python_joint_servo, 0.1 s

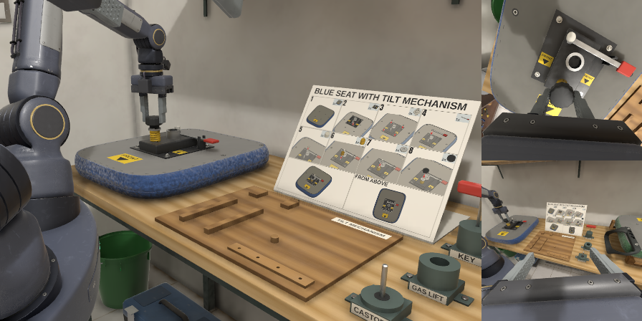R joints 28 -22 -22 100 44 95 79, 283 -345 416, 62 67 -41, 75 -66 5, 110. L joints 40 8 -5 93 -15 65 13, 317 527 166, 0 1 -100, 80 -61 0, 45. Torso joints 428. Base. Camera 248 -724 391, 24 93 -28, 97 -25 0
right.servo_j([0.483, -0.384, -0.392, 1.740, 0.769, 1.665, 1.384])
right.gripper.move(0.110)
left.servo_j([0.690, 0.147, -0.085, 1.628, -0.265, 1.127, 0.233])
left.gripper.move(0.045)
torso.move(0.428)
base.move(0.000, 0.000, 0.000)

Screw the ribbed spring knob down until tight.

left.servo_j([0.721, 0.146, -0.050, 1.631, -0.269, 1.125, -0.251])
left.gripper.move(0.036)
